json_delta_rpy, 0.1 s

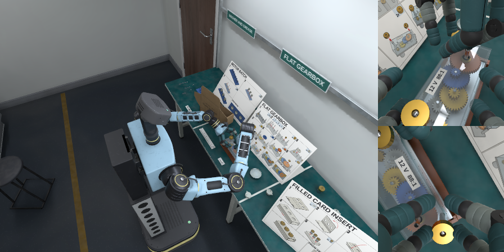R 557 -50 97, 7 12 -99, 87 -49 0, 8, tips 19 -13 130, 19 11 129, -19 19 131, -19 -16 130. L 535 23 88, 38 -76 -53, -90 -44 0, 75, tips 19 45 131, 19 -46 131, -19 -40 132, -19 39 132. Base. Camera -24 -658 1259, 24 60 -76, 91 -42 -4

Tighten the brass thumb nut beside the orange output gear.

{"right": {"position": {"x": -2.8, "y": 1.2, "z": 0.0}, "rotation": {"roll": 0.0, "pitch": 0.1, "yaw": 10.3}, "grip": 0.22, "thumb": {"thumb_x": 0.0, "thumb_y": -1.3, "thumb_z": 0.3}, "index": {"index_x": 0.0, "index_y": 1.8, "index_z": 0.7}, "middle": {"middle_x": 0.0, "middle_y": 2.0, "middle_z": 0.6}, "ring": {"ring_x": 0.0, "ring_y": -1.8, "ring_z": 0.5}}}
